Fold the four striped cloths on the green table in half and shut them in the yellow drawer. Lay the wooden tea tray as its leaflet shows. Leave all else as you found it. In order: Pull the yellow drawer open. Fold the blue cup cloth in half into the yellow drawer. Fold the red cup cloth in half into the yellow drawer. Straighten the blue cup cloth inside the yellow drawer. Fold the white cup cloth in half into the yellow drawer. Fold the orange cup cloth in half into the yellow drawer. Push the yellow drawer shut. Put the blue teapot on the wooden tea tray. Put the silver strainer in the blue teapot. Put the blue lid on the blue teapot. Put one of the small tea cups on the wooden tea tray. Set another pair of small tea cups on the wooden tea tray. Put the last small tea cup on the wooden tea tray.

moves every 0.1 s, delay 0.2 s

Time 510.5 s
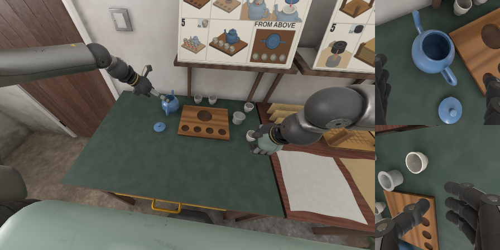C552 R568616321506591542487542410020t500480645i523518647m500518646r477518647e628527270 L462616391549582530570484430126t500576645i523426647m500426647r477426647e384536309

L503502507502507502500
L502501504
L501500500501501501500
hold
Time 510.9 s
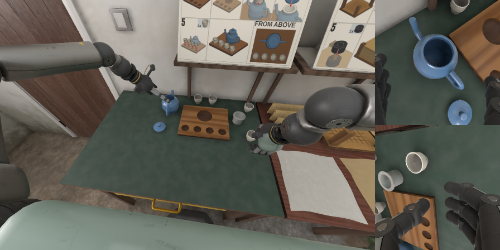C552 R568616321506591542487542410020t500480645i523518647m500518646r477518647e628527270 L463617395549583527562488423126t500576645i523426647m500426647r477426647e389534312

hold
L501503500
L504507502
L506509503
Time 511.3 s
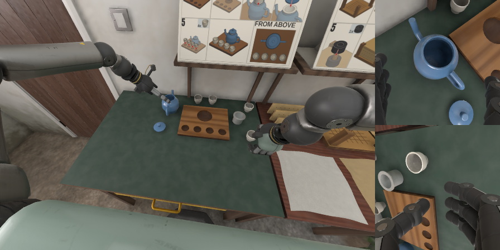C552 R568616321506591542487542410020t500480645i523518647m500518646r477518647e628527270 L463617395549583527562489422126t500576645i523426647m500426647r477426647e390534313

L506509502
L506510502
L506511503
L507512504500500499500
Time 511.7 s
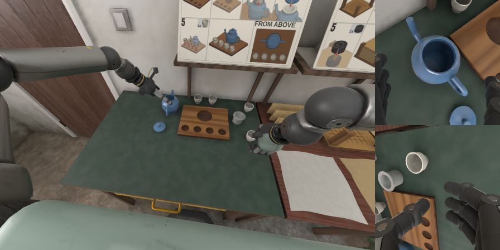C552 R568616321506591541487542410020t500480645i523518647m500518646r477518647e628527269 L466622396549583527562489422126t500576645i523426647m500426647r477426647e392536314

L507513503
L507513503500500500500
L507513503
L507512503
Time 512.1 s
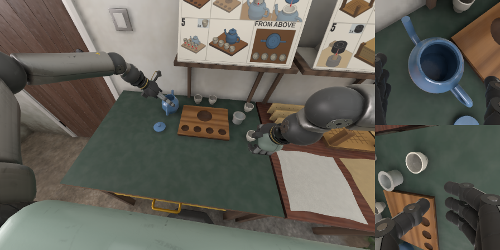C552 R568616321506591542487542410020t500480645i523518647m500518646r477518647e628527269 L469628398550583527562488423126t500576645i523426647m500426647r477426647e395539317

L507512503
L507510503
L506510502
L505509502
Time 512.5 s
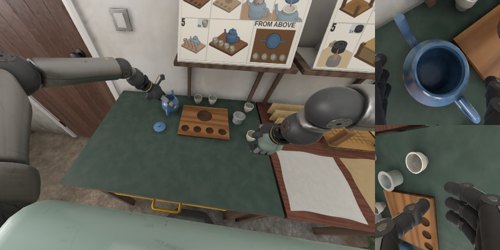C552 R568616321506591542487542410020t500480645i523518647m500518646r477518647e628527269 L472633400549583527562488422126t500576645i523426647m500426647r477426647e399543320

L504507502
hold
L500500499
hold
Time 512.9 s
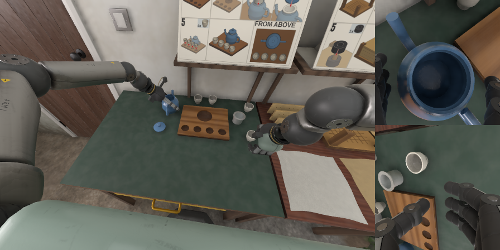C552 R568616321506591542487542410020t500480645i523518647m500518646r477518647e628527269 L474637401549583527562488422126t500576645i523426647m500426647r477426647e402545322

hold
Lt500498500i500502500m500502500r500502500
L500498500t500495500i500505500m500505500r500505500
Lt500492500i500508500m500508500r500508500
Lt500490499i500510499m500510499r500510499
Lt500490499i500510499m500510499r500511499
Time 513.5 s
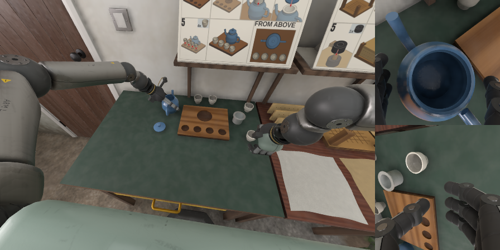C552 R568616321506591542487542410020t500480645i523518647m500518646r477518647e628527269 L474637401549583527562488423126t500573646i523428647m500428647r477428647e402545322

Lt500492499i500510499m500510499r500511499
Lt500493500i500510500m500510500r500510500
Lt500494500i500511500m500511500r500510500
Lt500494500i500512500m500499500r500501500
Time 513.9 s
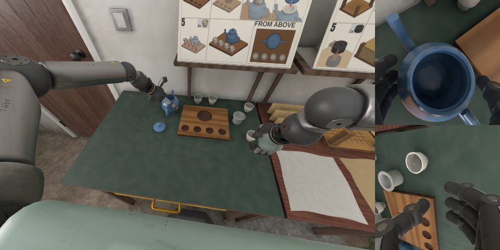C552 R568616321506591542487542410020t500480645i523518647m500518646r477518647e628527269 L474637401549583527562488423102t500562645i523442646m500442646r477443646e402545322

Lt500501500i500512500
Lt500503500i500501500m500501500r500501500
Lt500493501i500504500m500507500r500507500
Lt500482502i500507501m500512501r500512501
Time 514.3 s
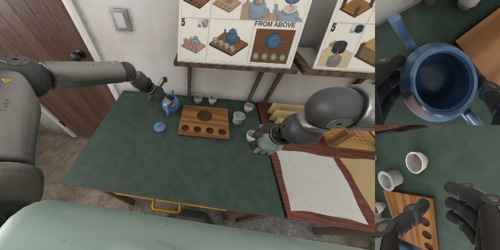C552 R568616321506591542487542410020t500480645i523518647m500518646r477518647e628527269 L474637401549583527562488423099t500560645i523451646m500443646r477445646e402545322

Lt500475501i500512500m500514501r500514501
Li500512500
Lt500474499i500514499m500515500r500515500
L499498499
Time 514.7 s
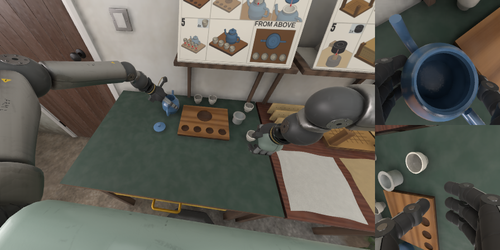C552 R568616321506591542487542410020t500480645i523518647m500518646r477518647e628527269 L474637401549583527562488422094t500559646i523452647m500447647r477448647e402545322

L499492499
L499486498
L500483497501498500500
L501486495500497500500
